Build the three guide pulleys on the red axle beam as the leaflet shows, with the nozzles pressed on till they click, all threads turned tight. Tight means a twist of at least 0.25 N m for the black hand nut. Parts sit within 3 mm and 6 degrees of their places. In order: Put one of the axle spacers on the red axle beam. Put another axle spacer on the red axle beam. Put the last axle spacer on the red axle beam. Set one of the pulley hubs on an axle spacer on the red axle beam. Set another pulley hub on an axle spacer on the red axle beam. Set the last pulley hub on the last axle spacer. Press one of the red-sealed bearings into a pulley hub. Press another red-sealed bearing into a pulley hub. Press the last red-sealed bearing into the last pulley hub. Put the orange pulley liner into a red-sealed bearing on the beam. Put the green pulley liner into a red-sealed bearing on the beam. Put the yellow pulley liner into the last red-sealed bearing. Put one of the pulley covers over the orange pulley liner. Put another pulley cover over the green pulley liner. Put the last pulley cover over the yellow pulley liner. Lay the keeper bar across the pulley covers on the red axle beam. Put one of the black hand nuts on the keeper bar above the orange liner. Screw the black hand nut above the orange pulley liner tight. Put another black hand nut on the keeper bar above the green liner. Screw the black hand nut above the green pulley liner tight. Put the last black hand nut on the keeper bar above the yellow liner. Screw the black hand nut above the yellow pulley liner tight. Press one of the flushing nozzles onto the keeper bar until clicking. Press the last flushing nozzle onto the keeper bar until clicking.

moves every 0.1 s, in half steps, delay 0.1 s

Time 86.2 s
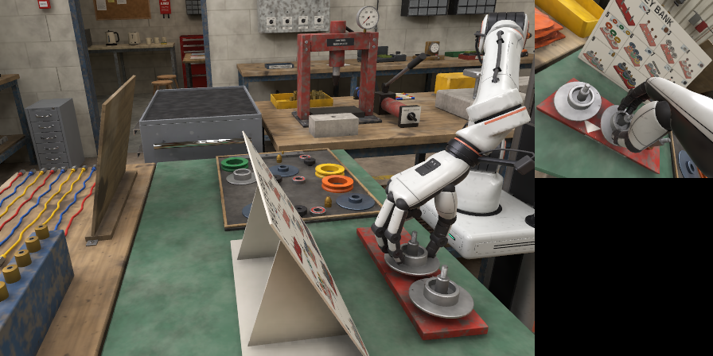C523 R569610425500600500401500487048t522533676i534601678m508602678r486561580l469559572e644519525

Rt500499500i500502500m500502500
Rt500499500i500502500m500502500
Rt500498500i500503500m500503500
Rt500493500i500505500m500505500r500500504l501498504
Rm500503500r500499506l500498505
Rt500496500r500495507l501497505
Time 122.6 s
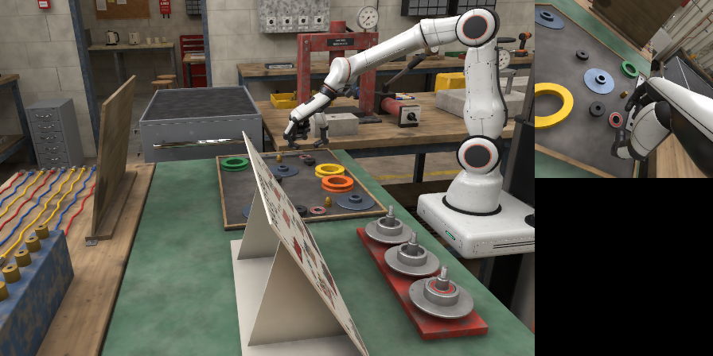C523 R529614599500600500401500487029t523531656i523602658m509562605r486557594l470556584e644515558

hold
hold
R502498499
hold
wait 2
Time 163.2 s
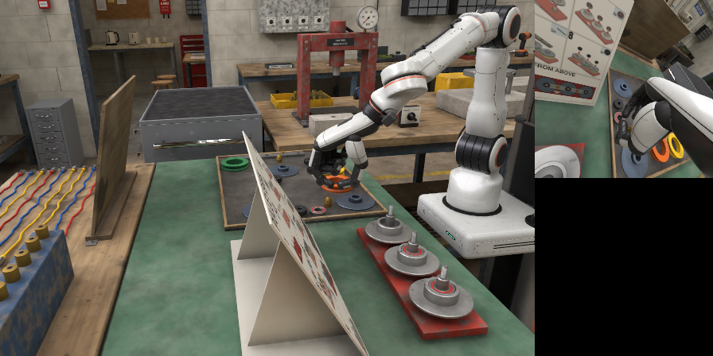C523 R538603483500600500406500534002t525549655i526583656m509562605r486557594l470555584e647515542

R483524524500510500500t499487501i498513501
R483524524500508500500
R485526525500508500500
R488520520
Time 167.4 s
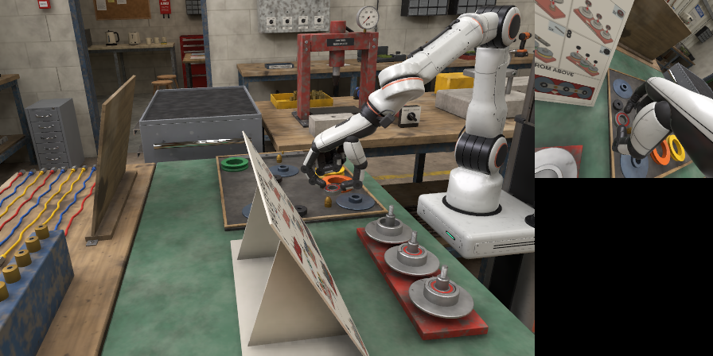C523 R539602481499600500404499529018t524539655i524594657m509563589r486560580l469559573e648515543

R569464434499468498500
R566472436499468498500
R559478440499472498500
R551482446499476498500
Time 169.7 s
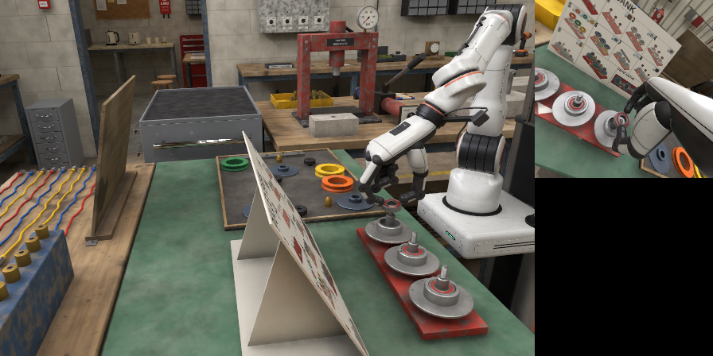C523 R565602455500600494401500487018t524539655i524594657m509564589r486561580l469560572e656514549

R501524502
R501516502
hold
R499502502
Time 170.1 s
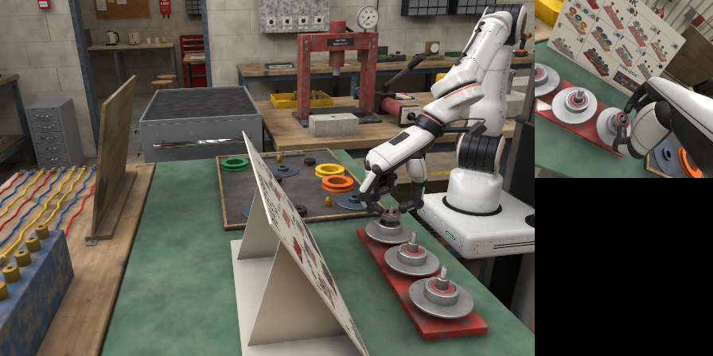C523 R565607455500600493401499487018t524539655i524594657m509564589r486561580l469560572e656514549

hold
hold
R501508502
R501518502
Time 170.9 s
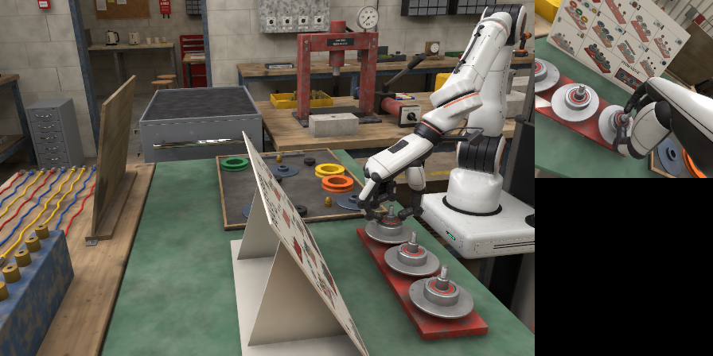C523 R565611455500600493401499488018t524539655i524594657m509564589r486561580l469560572e655514548

hold
R501504502
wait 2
R501502502t501505498i501495498
R499500502t500500501i500499500
R499498502t500499500i500501500
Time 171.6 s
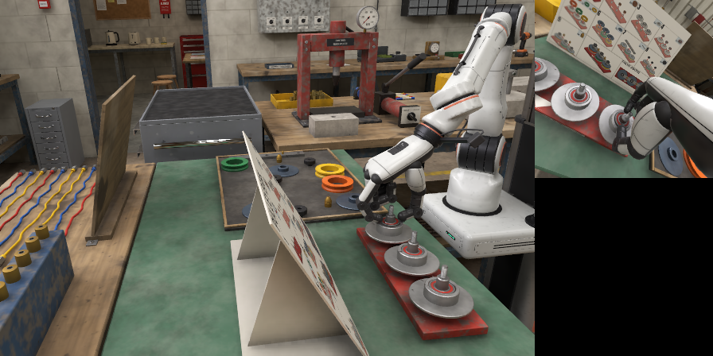C523 R565611455500600493401499488019t524539655i524594656m509564589r486561580l469560572e655514548

R501496502t500498500i500502500
R501496502t500497500i500503500
R499494502t499494500i499506500m500499505r500499502l500499502
Rm500498510r500500505l501497507
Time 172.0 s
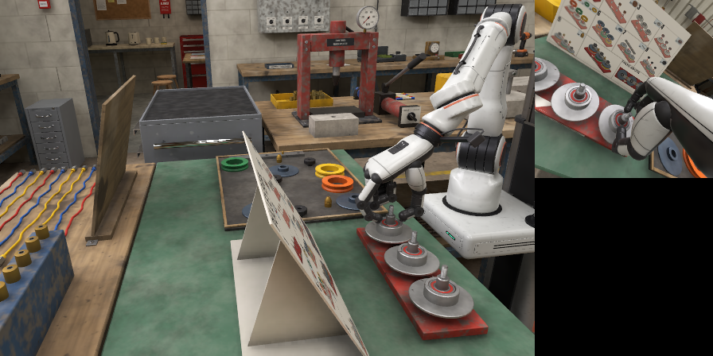C523 R565611455500600493401499488022t524536655i524596656m509564589r486561580l469560572e655514548

Rm500498512r500498505l501498505
Rt500499500m500500509r500495506l501498507
Rm500500506r500496506l500500504
Rm500500504r500498505l500500504
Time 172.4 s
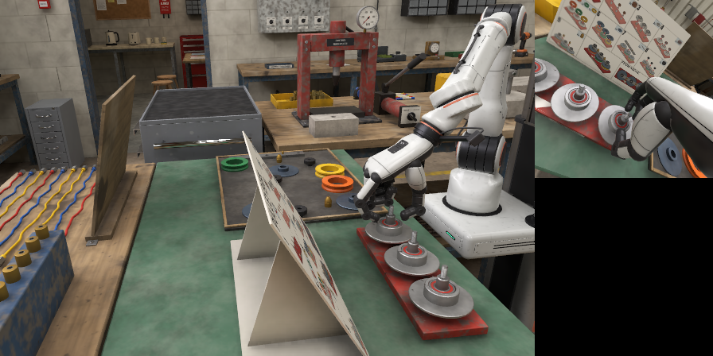C523 R565611455500600493401499488028t523532655i523600656m509562602r486557587l469556580e655514548

Rl501500502
R501494502r500500503l501500502
R501472502l501499501
R501446502t500499502i500502502r500501502l500499501
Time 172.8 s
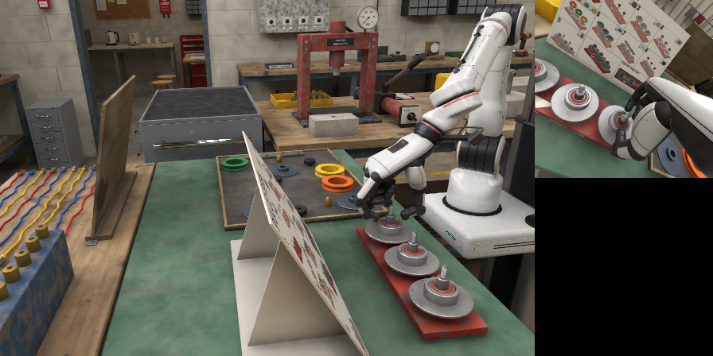C523 R565610455500600493401499488028t523532655i523600656m509561605r486556592l470557583e655514548

R499416502502500499500t497494511i498507512l500499501
R497404510504502499500t497491517i498512521r500501501
R491428545506508500500t499486518i499514517
R482462584506516500500t502484511i500510507
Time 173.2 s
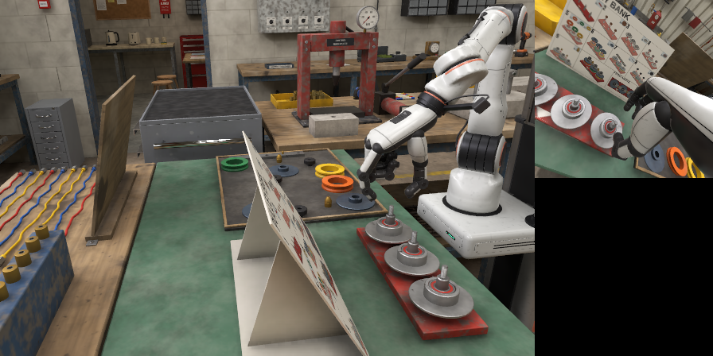C523 R564593457500600495401499489041t521524669i521612674m509561605r486557593l469556584e657514551

R479494604507520498500t501485504i500513501
R478512608507520498500t502491500
R478522608506520500500t500494500
R478522608504520501500t499497500
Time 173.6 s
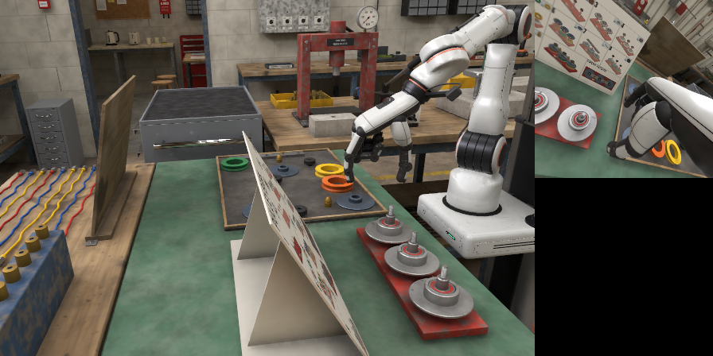C523 R560592479500600498400500503065t523508676i521626678m509561605r486557594l469556584e663515558

R477522610504522501500
R475522611502524501500
R475520609502524501500
R476520607504524501500
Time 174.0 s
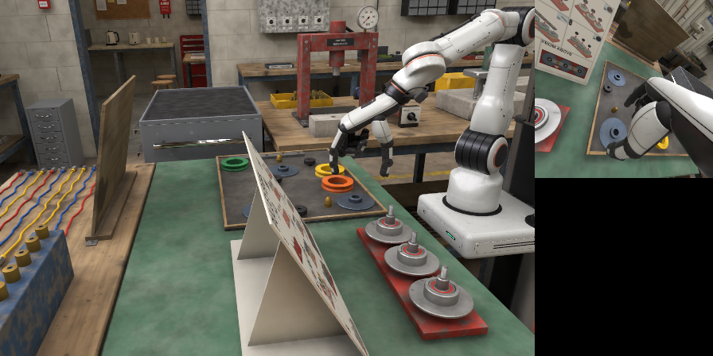C523 R555597502500600498402501519068t522505676i521627678m509561605r486557594l469556584e671516561

R477518602504524501500
R477520595504524501500
R481520582504520501500
R485524567504516501500
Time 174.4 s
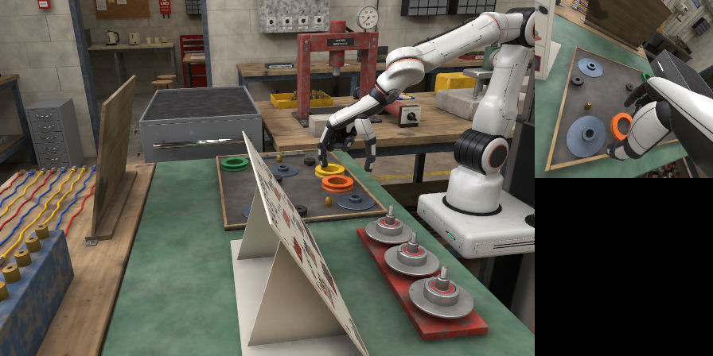C523 R550601524500600498407501536068t522505676i521627678m509561605r486557594l469556584e675517559

R488524549504512501500
R492524537504508501500
R495522524
R498518514502504501500
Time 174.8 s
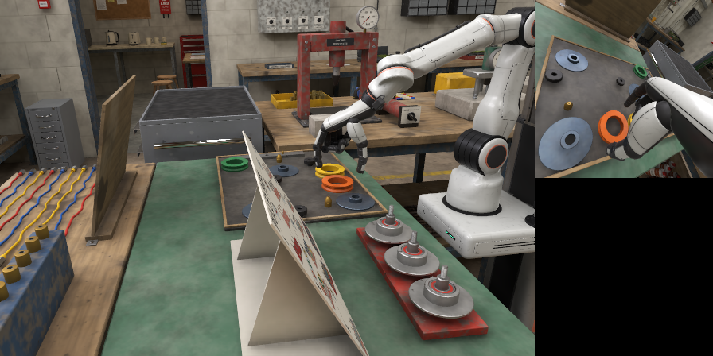C523 R548606533500600499409501542068t522505676i521627678m509561605r486557594l469556584e675516556

R500512506
R499508504
R499504502
hold
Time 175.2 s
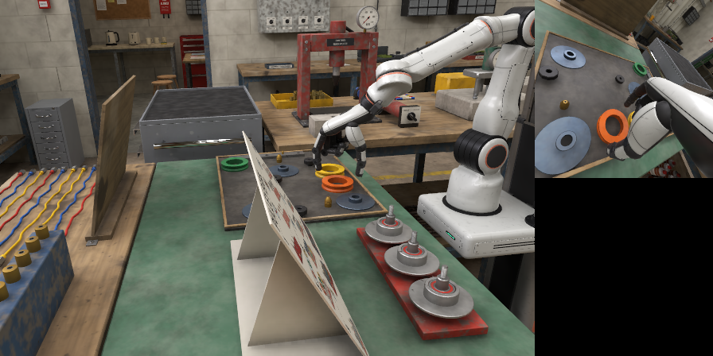C523 R547609535500600500410500544068t522505676i521627678m509561605r486557594l469556584e674516556

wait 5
R500500500
hold
hold
hold
R500516500
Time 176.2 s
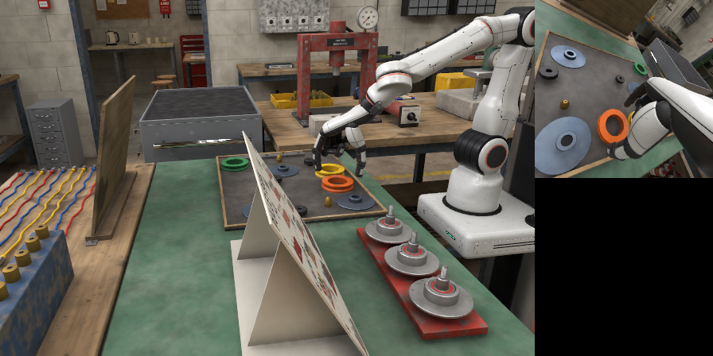C523 R548609534500600500410500544068t522505676i521627678m509561605r486557594l469556584e674516556

R500532500
R499538502
R499534502t500504500i500497500
R502526501t500506501i501494501r500500499
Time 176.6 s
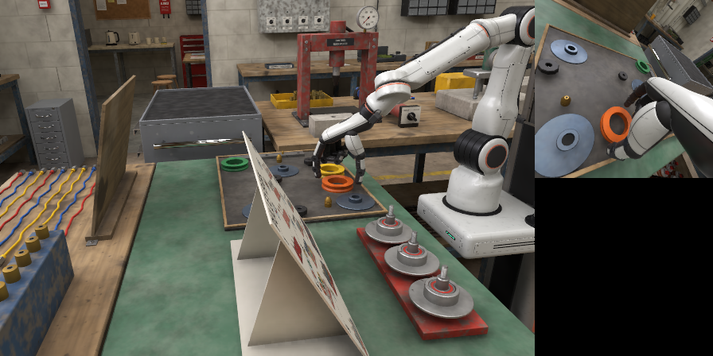C523 R547615534501600500410500544068t522505676i521627678m509561605r486557594l469556584e671516555

R500516500t500503500i500498500r499500500
hold
R501502502r500500501
hold
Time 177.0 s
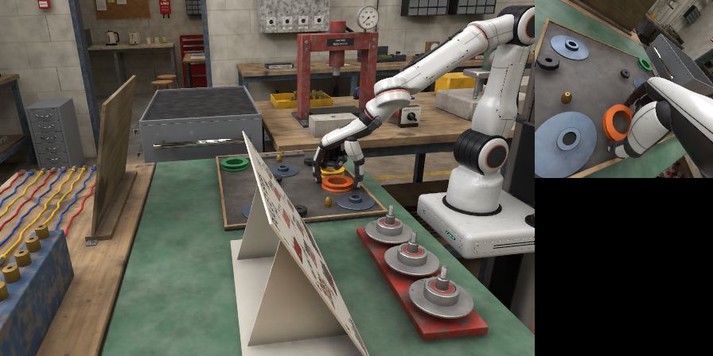C523 R547618534500600500410500544062t522509677i521624678m509561605r485557594l469556584e670515555

Rt500505500i500494500
R500500500
Rt500505500i500494500
Ri501495500
Rt500513500i501486500m500500497r500501497l501500497
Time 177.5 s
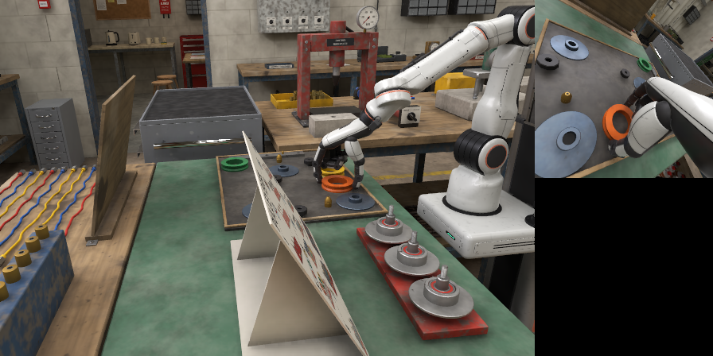C523 R547619534500600500410500544058t522512677i521621678m509561605r486557594l469555584e670515555

Rt501523499i502477499m500499495r500500496l501501496
Rt501526498i502474498r500500496
Rt501527497i502473497m500500495r500500496l501501496
Rm500500495r500500496
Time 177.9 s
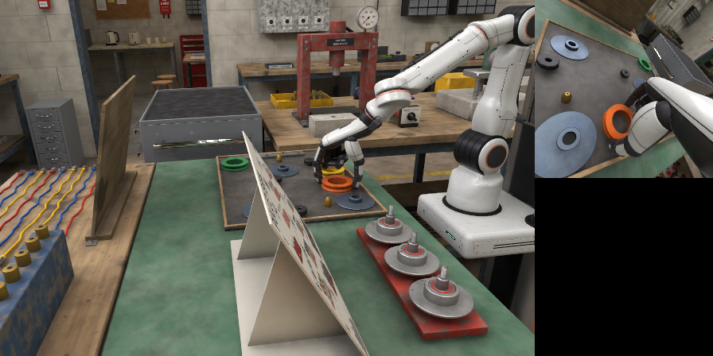C523 R547618534500600500410500544055t521514677i521619678m509561600r486557590l470556581e670515555

Rr500500496l501501497
Rm500500496r500501496l500501497
R499490502m500500496r500501496l500501497
R499470502
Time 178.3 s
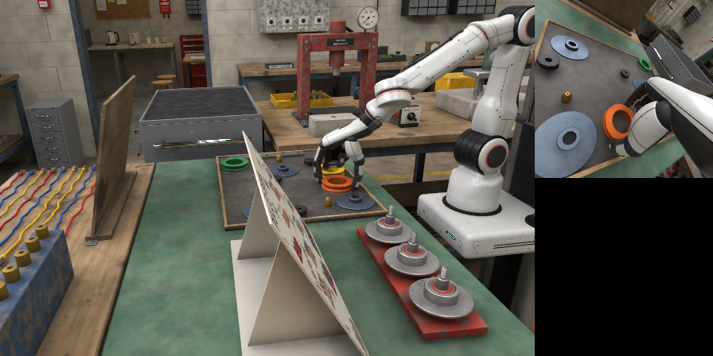C523 R547618534500600500410500544055t521514677i521619678m509561594r486558585l470558576e670515555

R503446490500498500500m500501497r499501496l500501497
R506430473
R509430446500494500500
R514442421500492500500m500502498r500502499l500501499
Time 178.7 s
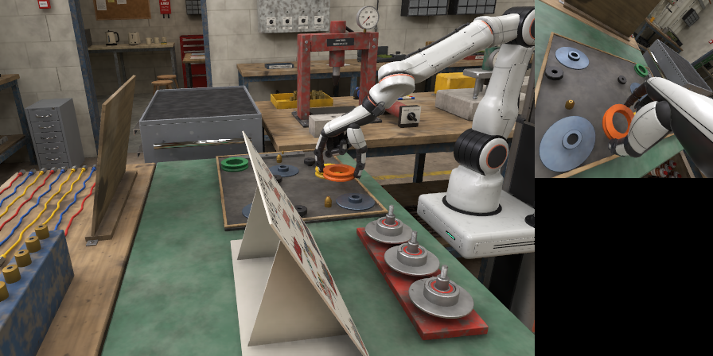C523 R548607530500600500410499543055t521514677i521619678m509562591r486559581l469559573e673516556

R519458405500490500500
R518468399499490498500
R519472395499488498500t502526497r499502499
R519474395499488498500
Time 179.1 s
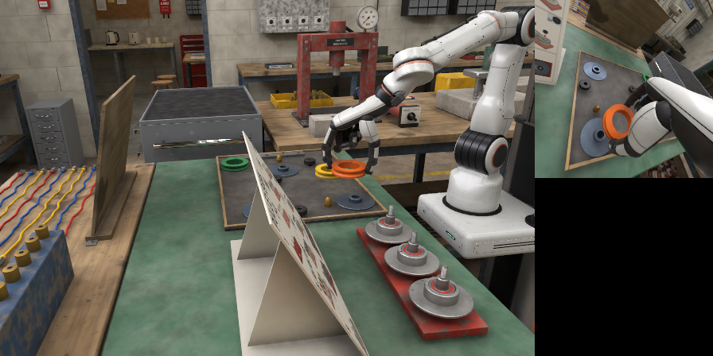C523 R552598510499600501407499537056t521514677i521619678m509564589r486560580l469560572e670516559

R519476395496486499500
R519478395496486499500
R521478396499484498500
R519480395499482498500
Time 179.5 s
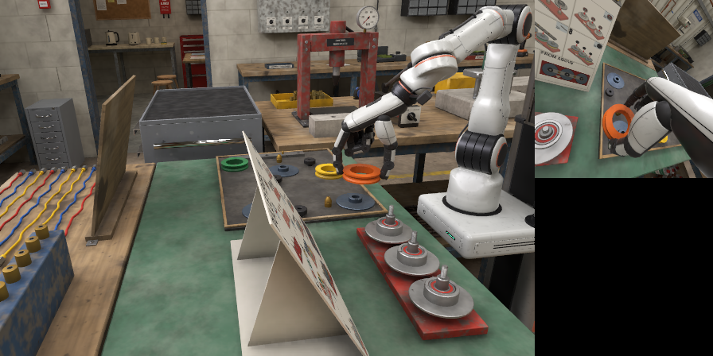C523 R556593487499600501404499527056t522514677i521619678m509564589r485561579l469560572e663515556

R519482395496480499500
R519484395496480499500
R521486396496480499500
R521490396498480499500
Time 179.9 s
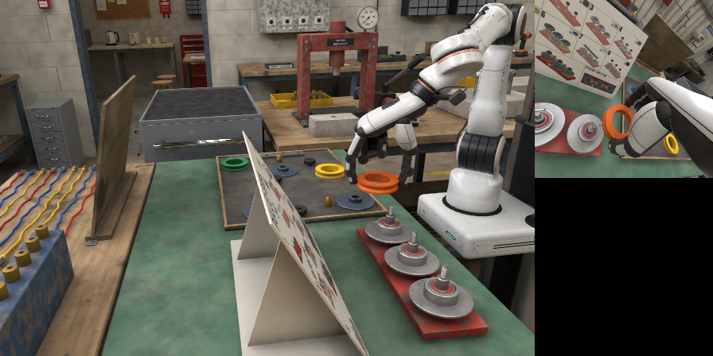C523 R560589464500600501401500514056t522514677i521619678m509564589r485561579l469560572e655514549

R519492395498482499500
R519494395496484499500
R520494393496486499500
R521496396496486501500
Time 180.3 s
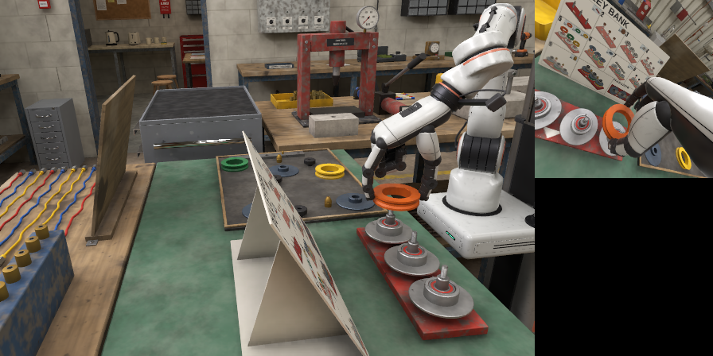C523 R565588441500600501400500501056t522514677i521619678m509564589r485561579l469560572e649515537

R521498398496488501500
R520498400496490499500
R519500404498492499500
R516504413498492501500
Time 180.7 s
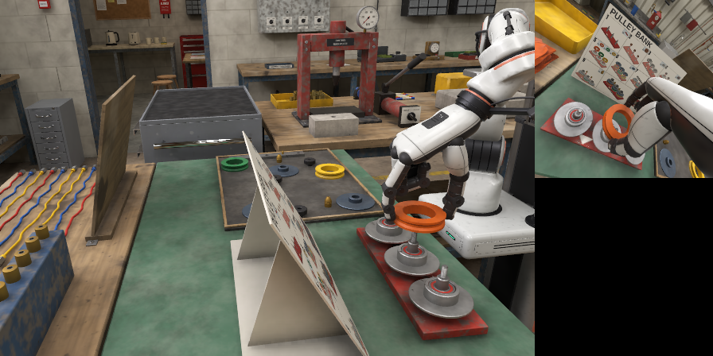C523 R569588419500600501400500493056t522514677i521619678m509564589r485561579l469560572e644520522

R516506423496492501500
R512508435496494499500
R511512445498496499500
R511518455498496501500
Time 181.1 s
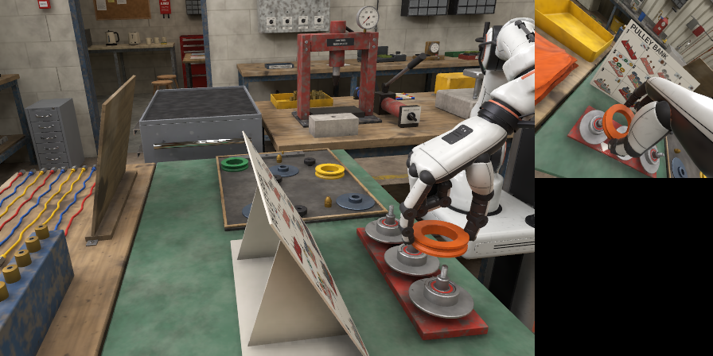C523 R572589403500600501401500489056t522514677i521619678m509564589r485561579l469560572e641526509

R507522469
R504524485
R502524494498498499500
R502520501
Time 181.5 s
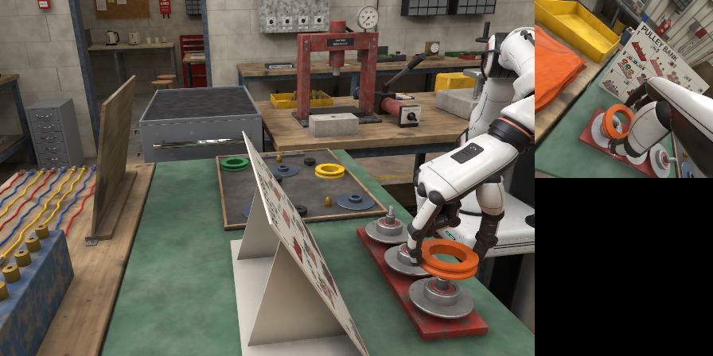C523 R573595396500600501401500487056t522514677i521619678m509564589r485561579l469560572e640529503

R501516502
R501512502
R499508502
R499504502t500526497
